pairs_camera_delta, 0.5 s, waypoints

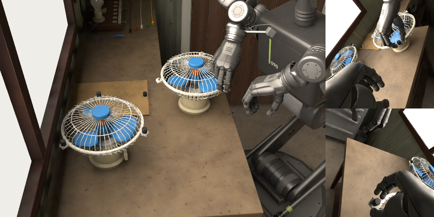R 207 -78 1209, 0 77 64, -48 56 -67, 26, tips 15 26 125, 24 68 125, 6 67 125, -10 40 61, -22 39 55. L 274 2 1031, 1 77 64, 82 36 -45, 25, tips 15 -27 125, 21 -67 125, 5 -66 126, -12 -68 121, -27 -69 109. Base. Camera 1698, -1 -77 -64

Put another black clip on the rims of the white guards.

R: position x=-6 y=-23 z=-15 rotation rx=+0.0 ry=-0.2 rz=-0.2 grip=+1 thumb thumb_x=+0 thumb_y=-1 thumb_z=+0 index index_x=+0 index_y=+0 index_z=+0 middle middle_x=+1 middle_y=+0 middle_z=+0 ring ring_x=+0 ring_y=+0 ring_z=+3 little little_x=+0 little_y=+1 little_z=+3 | L: position x=+0 y=+0 z=+0 rotation rx=-0.1 ry=+0.0 rz=+0.0 grip=+1 thumb thumb_x=+0 thumb_y=+0 thumb_z=+0 index index_x=+0 index_y=+0 index_z=+1 ring ring_x=-1 ring_y=+0 ring_z=+0 little little_x=+0 little_y=+0 little_z=+0 | base forward=+0 left=+0 turn_left=+0.0
